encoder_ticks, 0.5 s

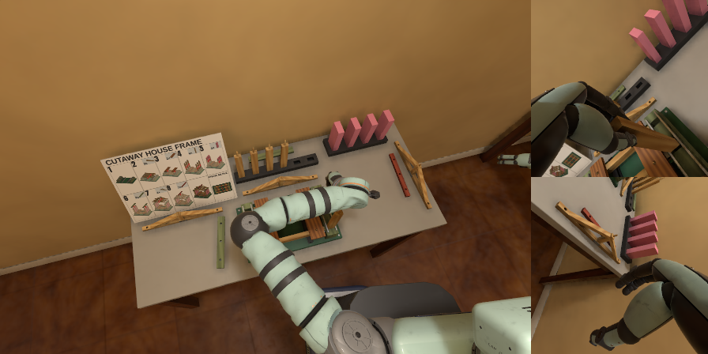R joints 34 57 -6 53 116 -88 -74, 539 -515 195, 36 -14 -92, 35 94 -1, 61, tips 13 3 104, 18 76 105, 3 76 105. L joints 75 56 -75 118 81 -100 123, 466 144 253, -7 -1 -100, -98 -18 7, 9, tips 11 -27 105, 17 -49 104, 3 -49 104. Torso joints 323. Base. Camera 104 376 1175, 42 -2 -91, -7 -100 -2
2437,2696,1983,2645,3367,1052,1201,61,13,3,104,18,76,105,3,76,105,2898,2683,1198,3393,2966,907,3450,9,11,-27,105,17,-49,104,3,-49,104,323,0,0,2048

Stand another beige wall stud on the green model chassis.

2437,2696,1983,2645,3367,1052,1201,60,13,3,104,18,76,105,4,76,105,2876,2673,1189,3386,2931,920,3450,0,12,-39,102,17,-43,102,4,-44,101,323,0,0,2048
